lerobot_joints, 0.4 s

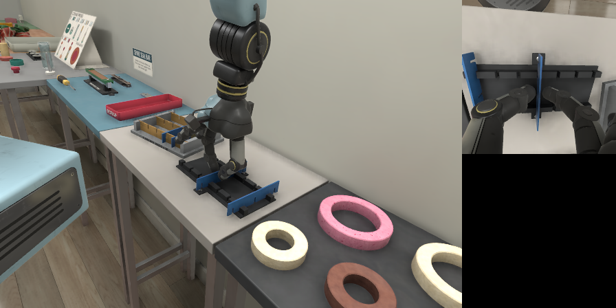R joints 42 29 15 133 0 18 -84, 487 -198 930, 8 10 -99, 57 81 12, 11, tips 0 -18 176, 30 124 157, 0 16 178, -30 124 157. Torso joints 567. Camera -64 -345 1262, 87 19 -46, 26 -96 8
{"j1.pos": 42.0, "j2.pos": 29.1, "j3.pos": 14.7, "j4.pos": 132.8, "j5.pos": -0.3, "j6.pos": 17.8, "j7.pos": -83.8, "grip.pos": 7, "thumb_x.pos": 0.0, "thumb_y.pos": -17.9, "thumb_z.pos": 175.9, "index_x.pos": 30.3, "index_y.pos": 124.3, "index_z.pos": 156.8, "middle_x.pos": 0.0, "middle_y.pos": 15.9, "middle_z.pos": 178.0, "ring_x.pos": -30.3, "ring_y.pos": 124.3, "ring_z.pos": 156.7, "t1.pos": 567.5}

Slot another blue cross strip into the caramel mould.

{"j1.pos": 41.6, "j2.pos": 30.1, "j3.pos": 14.4, "j4.pos": 132.9, "j5.pos": -0.6, "j6.pos": 16.7, "j7.pos": -83.7, "grip.pos": 0, "thumb_x.pos": 0.0, "thumb_y.pos": -12.7, "thumb_z.pos": 175.9, "index_x.pos": 30.3, "index_y.pos": 123.6, "index_z.pos": 157.6, "middle_x.pos": 0.0, "middle_y.pos": 10.9, "middle_z.pos": 177.9, "ring_x.pos": -30.3, "ring_y.pos": 124.4, "ring_z.pos": 156.6, "t1.pos": 567.5}
